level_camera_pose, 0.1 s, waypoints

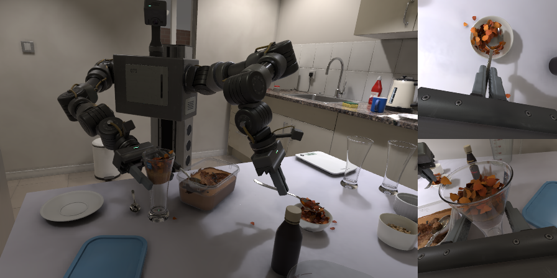R -109 292 576, 74 38 -56, -60 0 -80, 60. L 216 313 600, 46 88 -11, -47 14 -87, 7. Camera 404, 2 29 96, 100 -6 0
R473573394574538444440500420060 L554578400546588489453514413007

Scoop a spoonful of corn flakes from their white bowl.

R473573394574538444440500420050 L552573397545588489453513413000
